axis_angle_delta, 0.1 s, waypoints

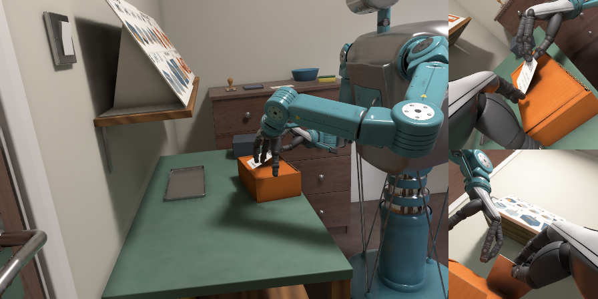R 482 79 881, 83 39 -40, 41 6 91, 0, tips 16 40 123, 21 51 125, 4 51 125. L 528 201 871, 9 -5 -99, -23 97 -7, 90, tips 15 7 124, 21 -97 127, 4 -100 126. Base. Camera 669 1129 1205, -2 -96 -28, -99 5 -9

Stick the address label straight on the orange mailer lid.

right position: -0.4 0.0 -1.7; rotation: -0.69 0.73 0.05 0.1; thumb: 0.0 1.0 -0.4; index: -0.1 -0.5 -0.2; middle: 0.1 -0.3 -0.2
left position: 0.0 0.0 0.0; rotation: -0.10 -0.18 0.98 0.6; gripper: 9.0; thumb: 0.0 0.0 0.0; index: 0.0 -0.3 -0.2; middle: 0.0 -0.1 0.0
base: 0.0 0.0 0.0
